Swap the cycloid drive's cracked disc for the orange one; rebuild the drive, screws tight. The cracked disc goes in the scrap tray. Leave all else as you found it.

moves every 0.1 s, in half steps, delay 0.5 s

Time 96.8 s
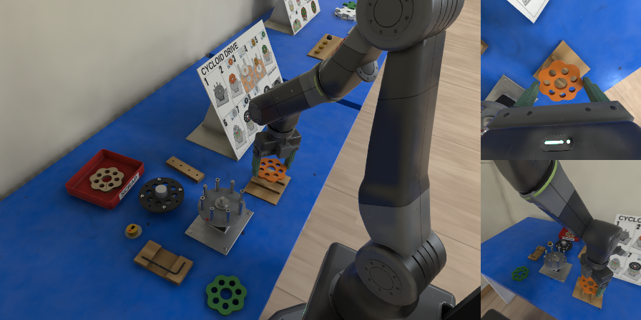C544 R535665417500600500593500536088e557535365

R431494425499528503500
R430498423499530503500
R431500425498530501500
R432502429498528501500
R444512440499522503500
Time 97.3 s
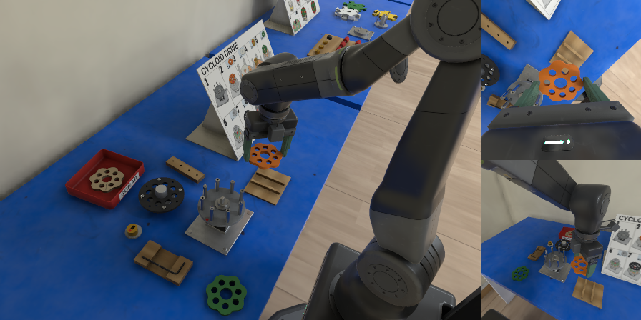C544 R526647407501600500597499523088e566529349

R459520456501516502500
R478526476500510500500
R493524490
R499514498
R500504500
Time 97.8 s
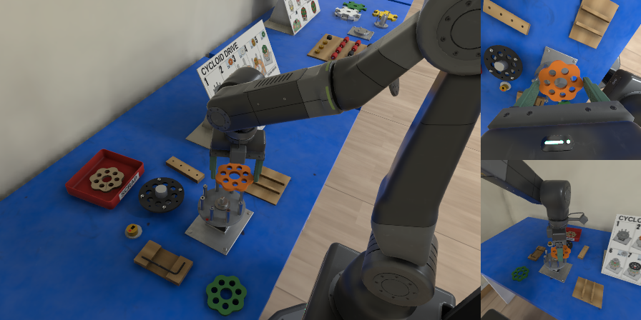C544 R507647387500600500600500496088e563529343

hold
hold
R502502499
R502506499
R502506499
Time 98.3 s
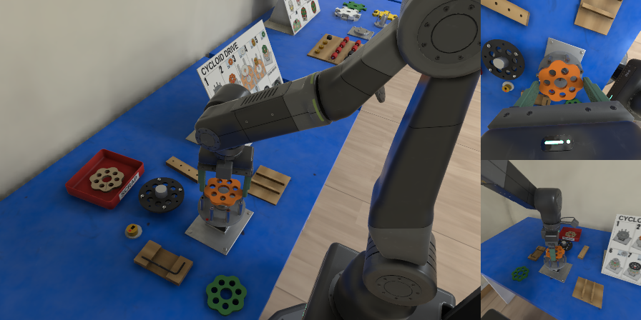C544 R503652382500600500600500490088e558530342

R502506499
hold
R500502500
hold
R501500497
hold
